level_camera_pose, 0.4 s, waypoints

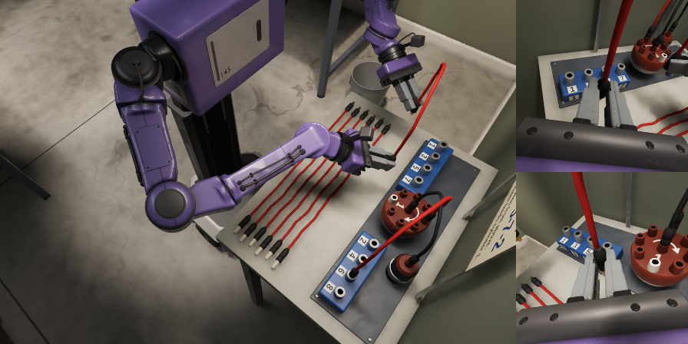R 285 717 444, 90 43 -2, -2 0 -100, 14. L 377 699 605, 36 44 -82, -92 0 -40, 14. Base. Camera 867, -4 86 51, 100 4 0
R571679361590543498498500400014 L594675401536544418408500460014 B500500500

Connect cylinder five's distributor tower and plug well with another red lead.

R596685370589542484483500402000 L597674402551542425418500443000
